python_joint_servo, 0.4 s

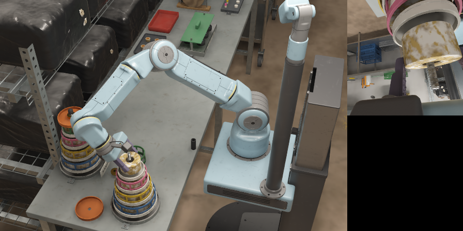R joints -13 48 51 81 -38 103 28, 396 378 235, -57 0 -82, 0 -100 0, 68. Torso joints 515. Base. Camera -85 1289 1382, 24 -70 -68, -95 -30 -3
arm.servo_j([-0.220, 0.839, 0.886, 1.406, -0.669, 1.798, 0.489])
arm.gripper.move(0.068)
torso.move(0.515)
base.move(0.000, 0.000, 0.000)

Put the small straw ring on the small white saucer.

arm.servo_j([-0.211, 0.862, 0.903, 1.420, -0.681, 1.767, 0.514])
arm.gripper.move(0.063)
